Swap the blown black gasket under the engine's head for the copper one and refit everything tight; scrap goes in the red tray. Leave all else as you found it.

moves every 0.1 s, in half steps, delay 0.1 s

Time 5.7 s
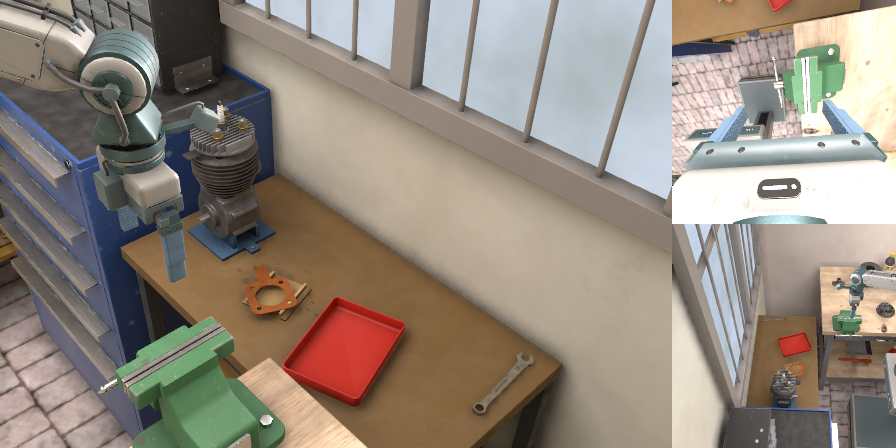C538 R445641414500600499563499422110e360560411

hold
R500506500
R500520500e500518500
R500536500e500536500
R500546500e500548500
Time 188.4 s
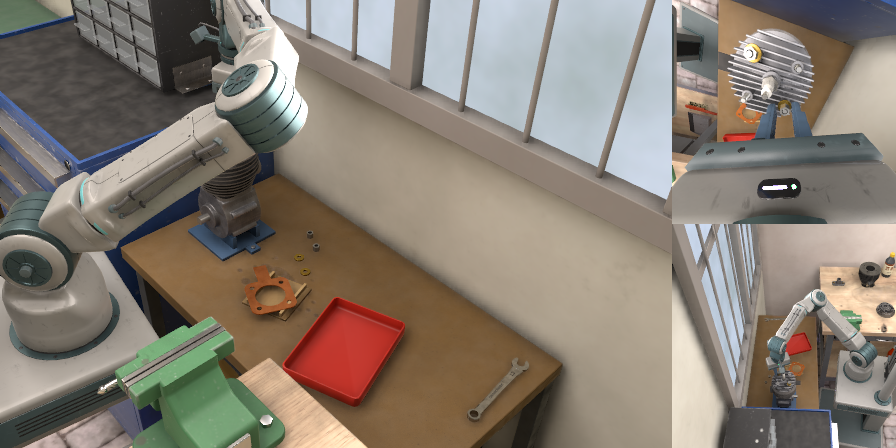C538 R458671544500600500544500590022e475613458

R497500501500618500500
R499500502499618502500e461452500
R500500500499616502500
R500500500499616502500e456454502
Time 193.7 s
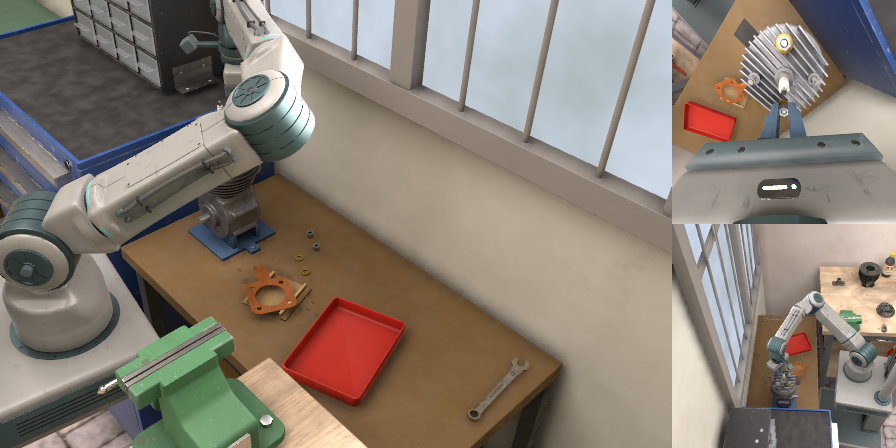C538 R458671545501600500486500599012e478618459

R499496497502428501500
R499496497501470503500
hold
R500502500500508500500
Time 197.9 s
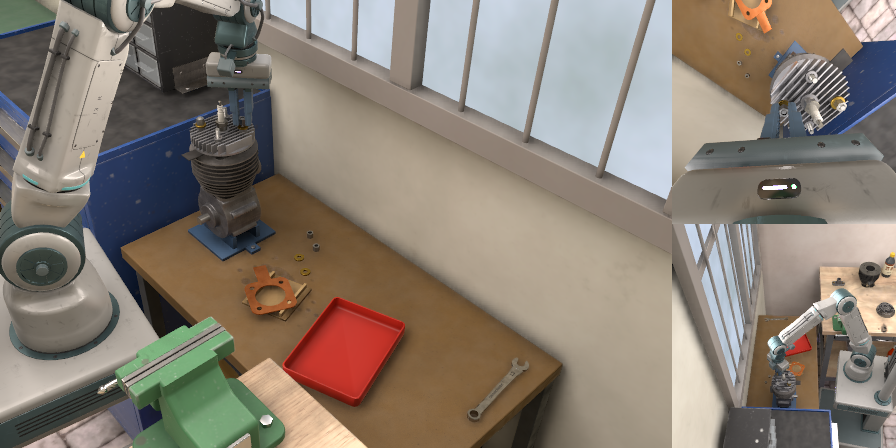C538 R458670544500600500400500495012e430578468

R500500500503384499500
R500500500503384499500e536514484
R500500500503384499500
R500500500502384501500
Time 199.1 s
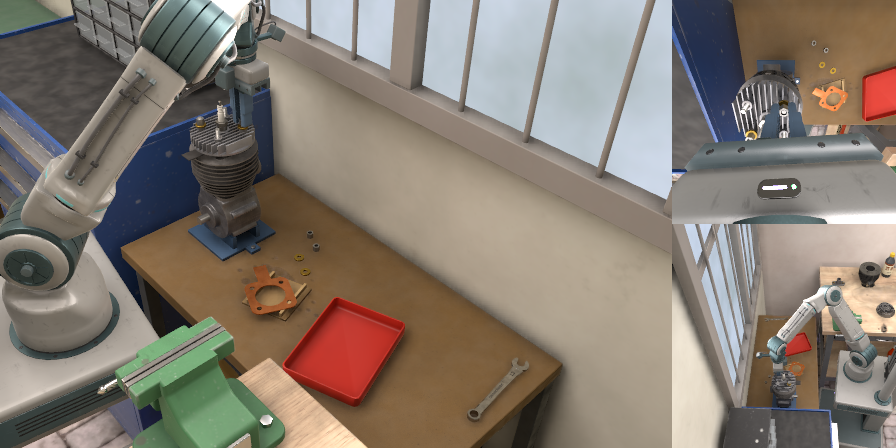C538 R458670544500600500580500441012e455591459

R498498499502384501500e553548491
R498498499502384501500
R499498497502384501500e547552495
R501498498504384501500
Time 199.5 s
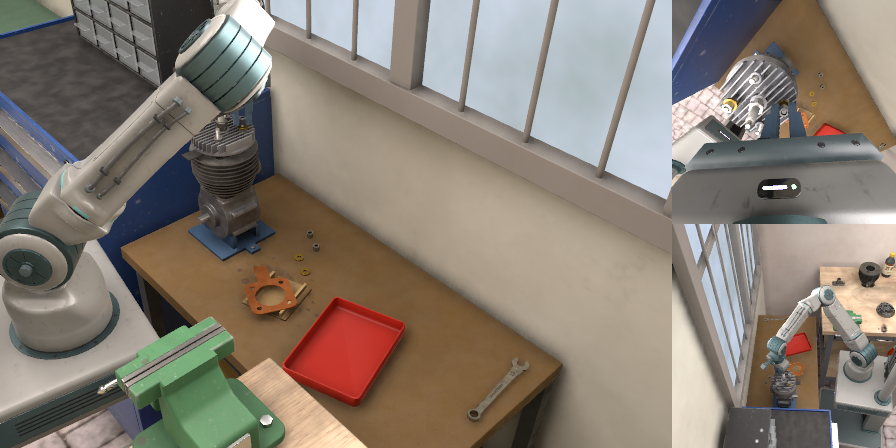C538 R458670545500600499598500518012e465600458

R501498498504384501500e541554499
R501496498502384501500
R501496498502384501500e535554505
R499496497502384501500
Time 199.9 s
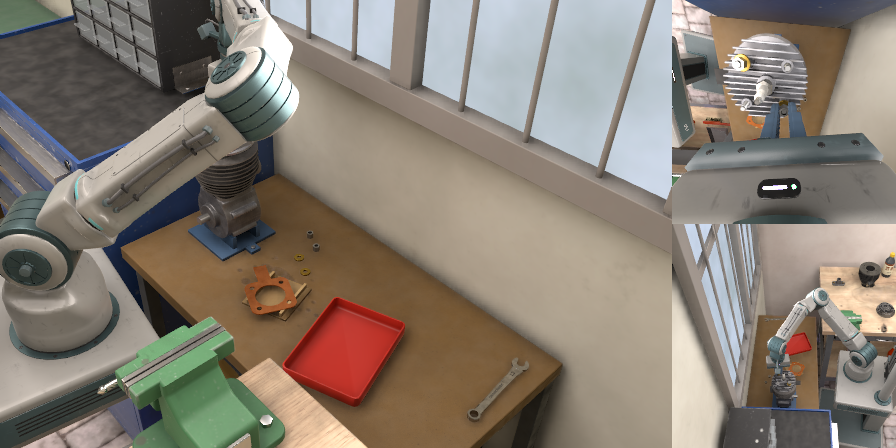C538 R458670545500600500554500584012e473611458

R501496498502382501500e529552509
R501496498502382501500
R501496498502392501510e522546509
R501496498502430501500
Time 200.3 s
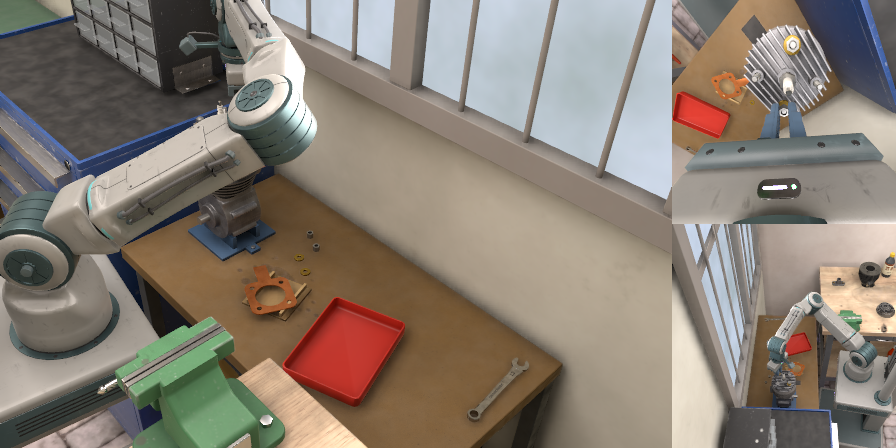C538 R458670545500600500474500597012e479621460

R499500497502478501500
R498502499500540500500
R498500499500588500500e484466492
R499498502498612499500
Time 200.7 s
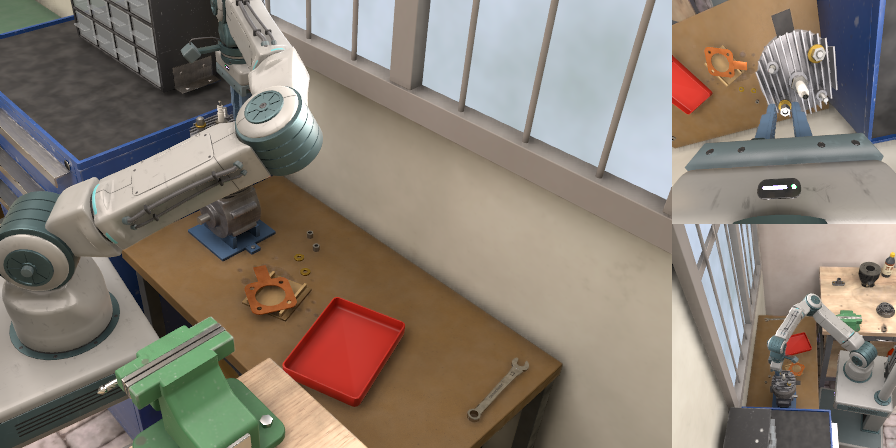C538 R458670544500600500456500590022e480623460

R499500502499616502500e475454492
R500500500499616502500
R499500497499616502500e471452491
R500500500498618499500
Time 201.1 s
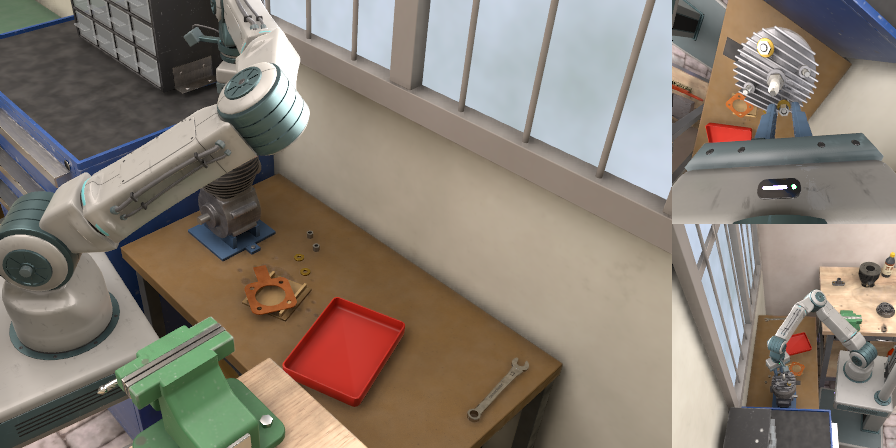C538 R458670544500600500533500594022e475614458

R499500502498618499500e465452497
R500500500500616500500
R500500500499616502500e460452499
R500500500499616502500
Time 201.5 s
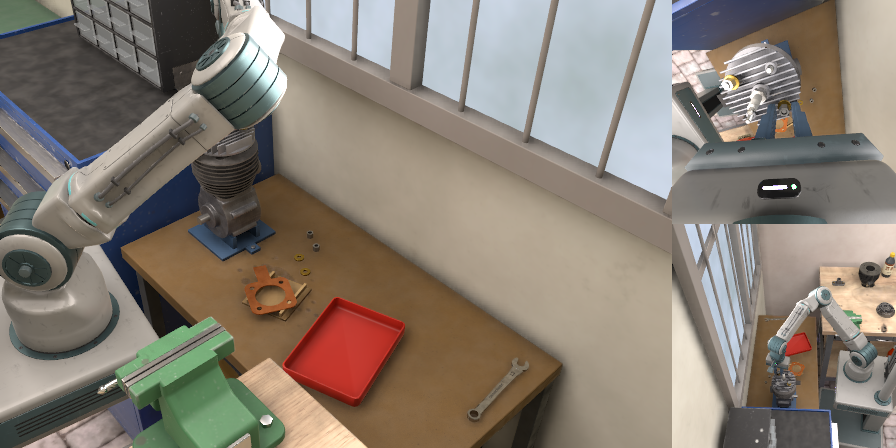C538 R458670544500600500592500539022e468603457

R499500502497616501500e455454506
R498500499498616499500
R500498500500616500500e452458507
R500498500500616500500
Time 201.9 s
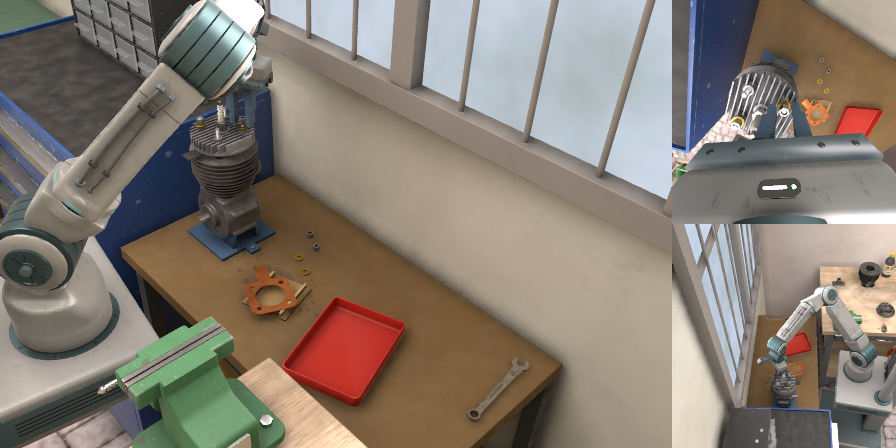C538 R458670544500600500592500460022e458593458

R500500500499616502500e453466512
R500500500499616502500
R500500500499616502500e452470513
R500500500498616499500
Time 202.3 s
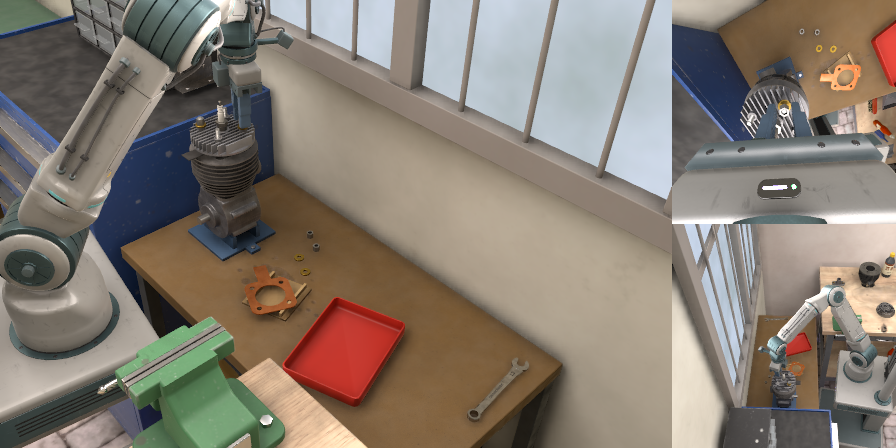C538 R458670544500600500533500406022e448586461

R500500500498616499500e457478517
R500500500500616500500
R501500498499616502500
R500500500499616502500e466486515
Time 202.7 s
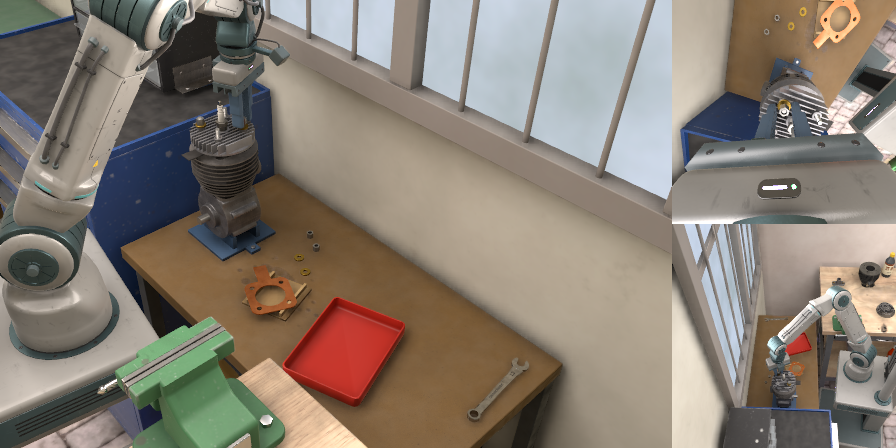C538 R458670545500600500463500407022e438581464

R499500502500616500500
R502500501498616499500
R500498500498608499500e477492510
R500498500500570500500
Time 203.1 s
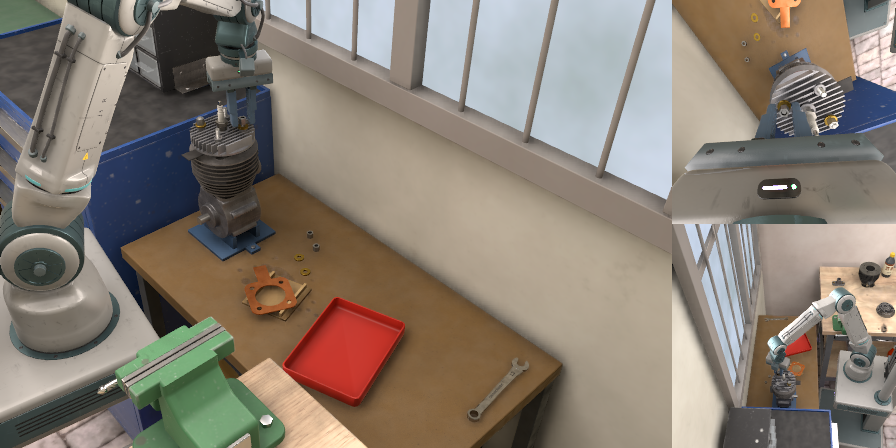C538 R458670544500600500407500464022e431578467

R501500498500528500500
hold
R499502502500500500478
R500500500
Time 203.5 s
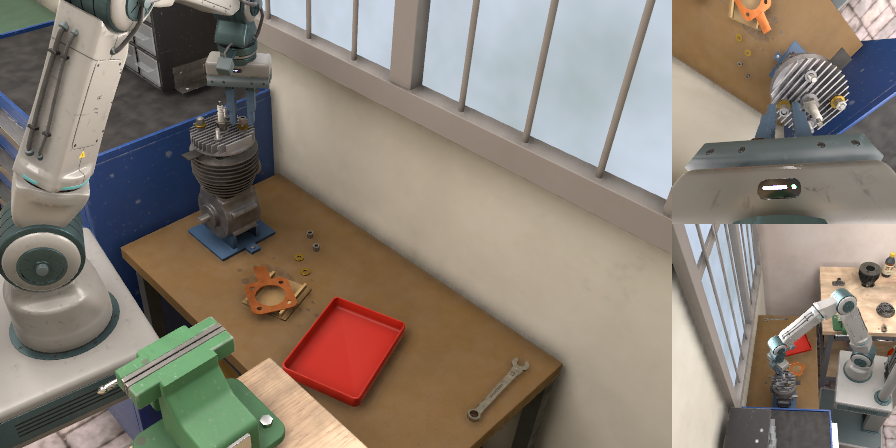C538 R458670544500600500400500505022e430578468

hold
hold
hold
hold
R501500498500456500500
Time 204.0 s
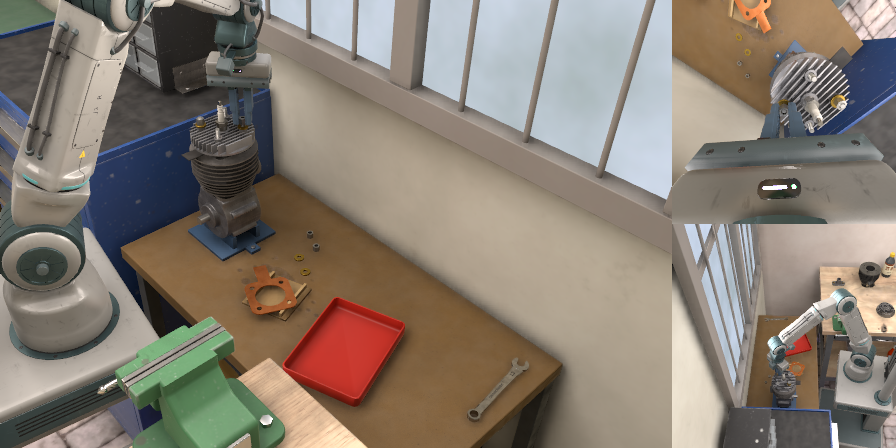C538 R458670545500600500400500505012e430578468

R501500498500414500500
R501500498500392500500e528510487
R501500498500390500500
R500500500502388501500
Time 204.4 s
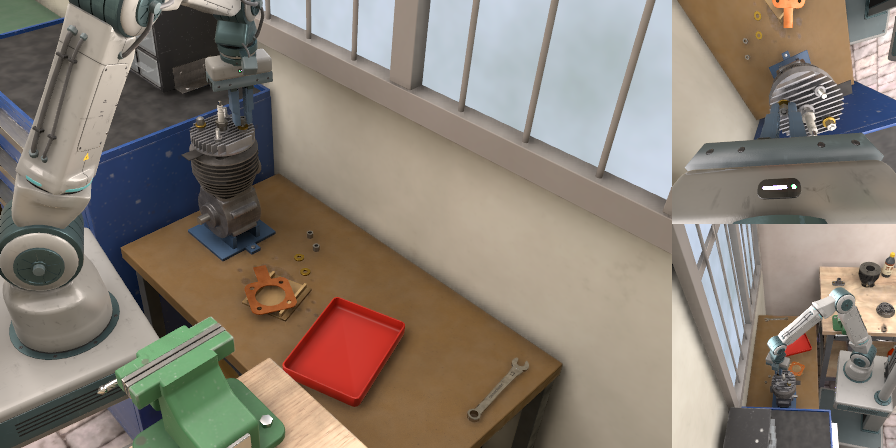C538 R458670544500600500414500450012e433579467

R500500500503390499500e534514483
R500500500501390498500
R501500498500390500500
R500498500500390500500e544522485
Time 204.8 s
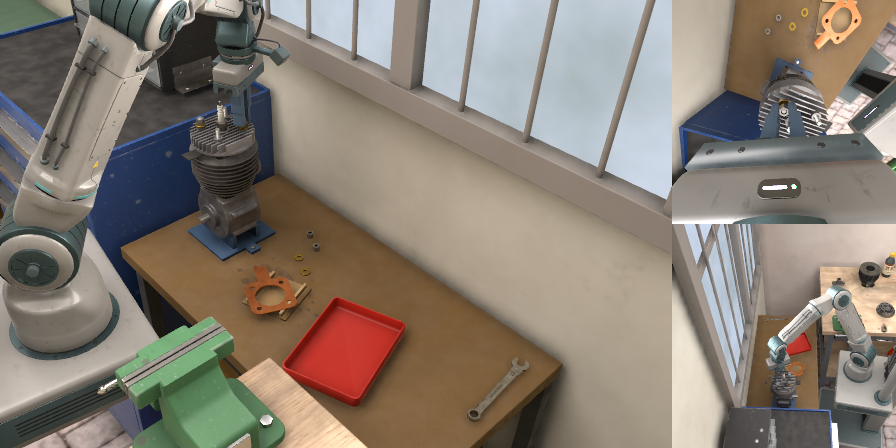C538 R458670544500600500465500406012e439581464

R501498498502390501500
R501500498502390501500e550530483
R500500500501390498500
R500500500501390498500e552536488
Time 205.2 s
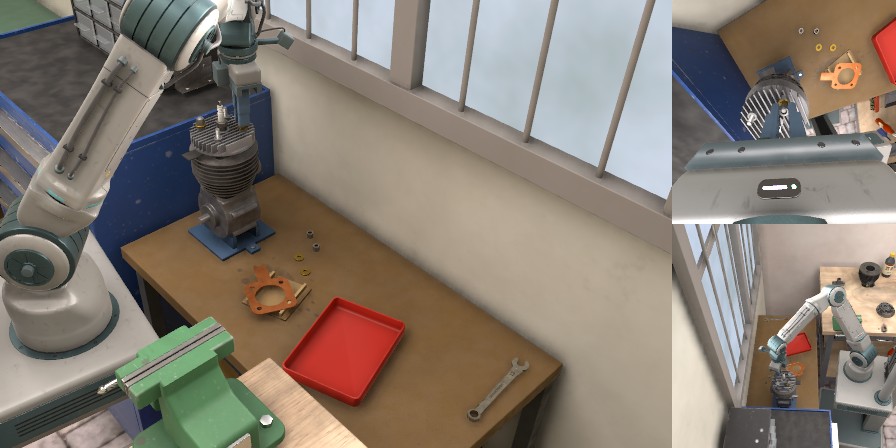C538 R458670544499600500549500413012e449586460

R500500500501388498500
R502500501500388500500
R500500500500390500500e548546493
R500498500502390501500
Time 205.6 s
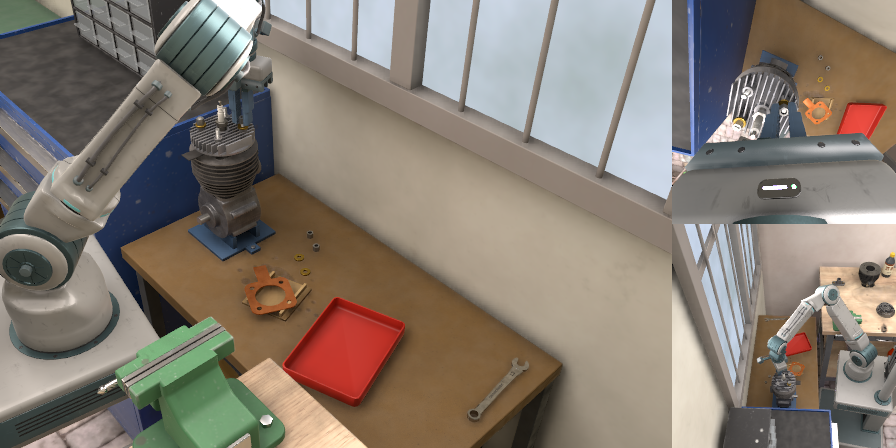C538 R458670544500600500596500473012e458594458

R500500500502390501500e547550495
R500500500501390498500
R500500500501390498500e540548503
R498500499500390500500
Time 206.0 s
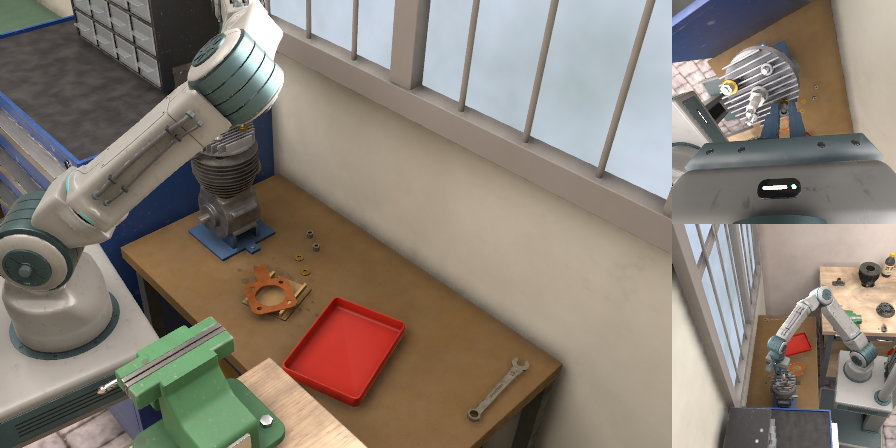C538 R458670544500600500587500548012e468603457

R500500500500390500500e536552506
R500500500502390501500
R501500498503388499500
R499500497501388498500e527548508
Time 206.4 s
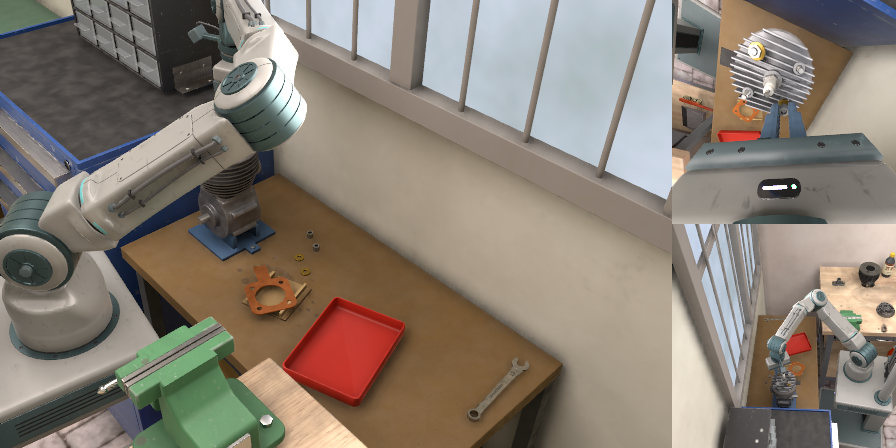C538 R458670545500600500528500596012e475613458

R498500499501390498500
R498500499500390500500
R500498496499396502500e519542512
R499494497500432500500
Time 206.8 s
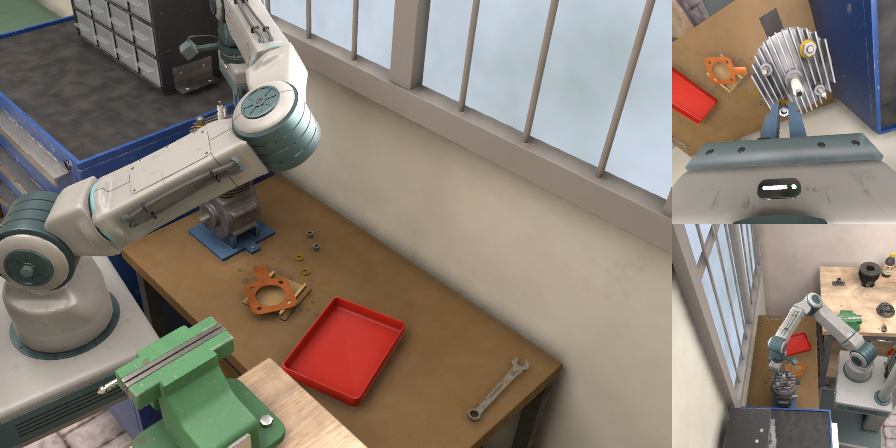C538 R458670545500600501453500588012e480622460

R499492497
R499492497500496500500
hold
hold
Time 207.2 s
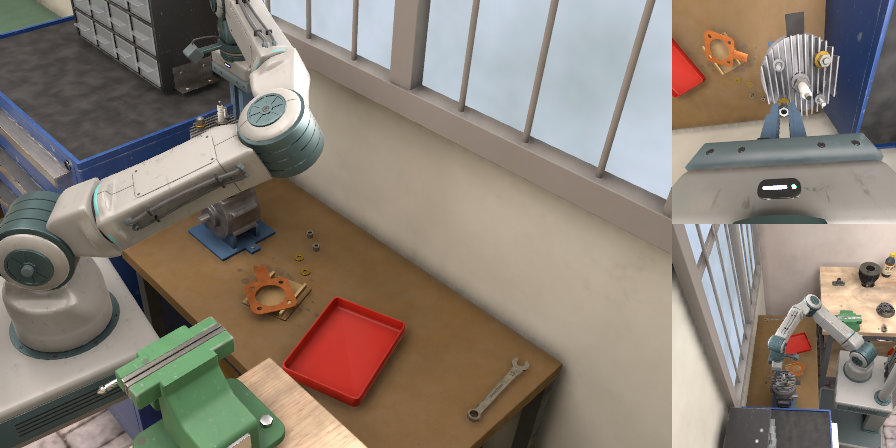C538 R458669545500600501435499576012e481626461

hold
R500484496498504499500
R505468493498510499500e484464492
R532464478500526500500e481452467
R564474463500540500500
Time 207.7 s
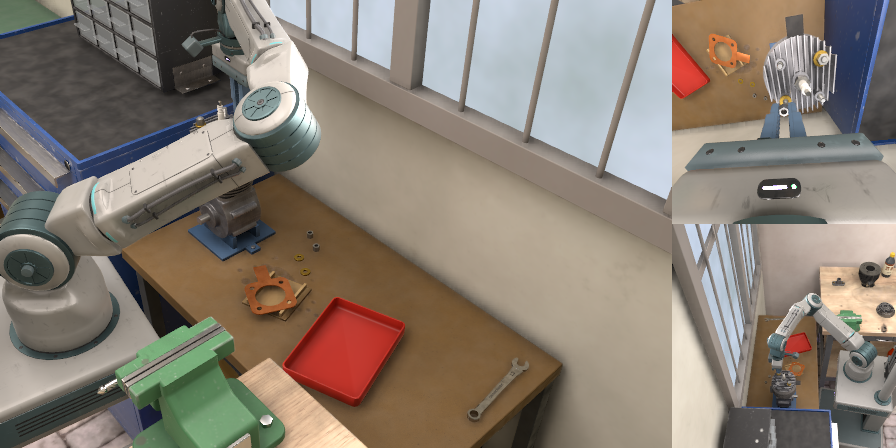C538 R459665544500600500439500579012e480623460

R587496448499550502500
R595516445500556500500
R592536446500560500500e504510435
R587552448500560500500e507518445
